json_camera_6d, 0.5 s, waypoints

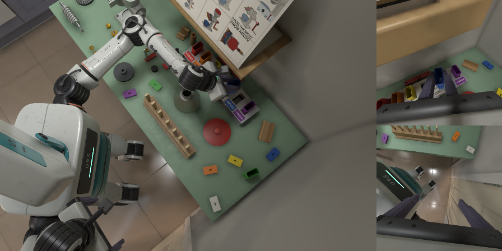R -232 272 691, 0 23 97, 59 78 -19, 128. L 178 -156 938, 66 -6 75, 33 92 -22, 26. Camera 1063, 0 -23 -97
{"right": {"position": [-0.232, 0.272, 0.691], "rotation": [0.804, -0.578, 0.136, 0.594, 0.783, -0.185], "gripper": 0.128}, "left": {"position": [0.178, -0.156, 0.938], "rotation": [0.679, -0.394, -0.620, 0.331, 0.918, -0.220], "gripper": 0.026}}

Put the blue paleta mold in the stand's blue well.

{"right": {"position": [-0.232, 0.272, 0.691], "rotation": [0.805, -0.577, 0.136, 0.593, 0.784, -0.183], "gripper": 0.128}, "left": {"position": [0.223, -0.139, 0.983], "rotation": [0.580, -0.588, -0.563, 0.609, 0.773, -0.180], "gripper": 0.021}}
